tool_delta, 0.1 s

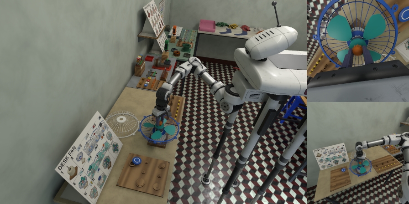R 88 880 938, 0 100 0, -74 -1 -68, 28. Base. Camera 1044, 3 61 79, 100 -5 0

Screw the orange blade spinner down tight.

R501499499501501554472 B500500500
